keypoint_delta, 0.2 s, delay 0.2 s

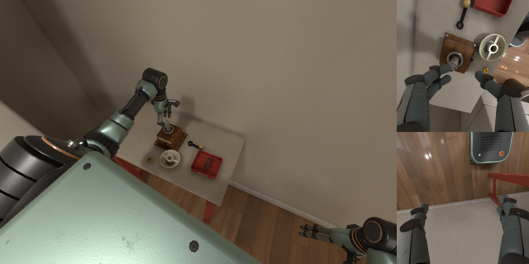R 429 679 29, 0 100 0, -85 0 52, 126, tips 0 -75 146, 12 74 147, -12 74 147. L -162 627 529, 0 100 0, -17 0 -98, 44, tips 0 31 146, 12 -30 146, -12 -30 147. Base. Head 32 54. Camera 848, 0 81 59, 100 0 0

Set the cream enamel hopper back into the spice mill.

R500500500500499499500499499 L506554424488500499511500503t500500500i500500500m500499500 B500500500 E500500
